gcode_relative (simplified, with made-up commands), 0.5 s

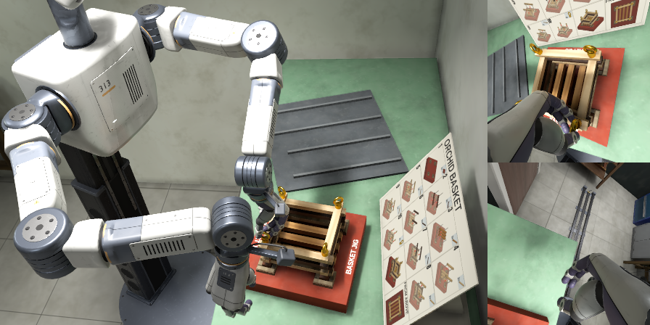R 613 -269 306, -8 47 -88, 1 -88 -47, 23, tips 15 28 125, 24 65 126, 7 66 125, -10 40 66, -21 39 59. L 514 -43 175, -29 -37 -88, -43 -77 47, 8, tips 16 -33 125, 23 -62 125, 5 -50 120, -10 -43 56, -22 -42 51. Base. Camera 968 -679 1198, -43 57 -70, 86 49 -12

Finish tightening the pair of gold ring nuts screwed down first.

T1 G91 G1 X0.0 Y0.0 Z0.0 A0.0 B0.0 C0.0 S22.9
T2 G91 G1 X1.6 Y0.9 Z0.0 A0.3 B-0.1 C-13.5 S0.0
T2 M100 (thumb) -1.3 0.1 0.1
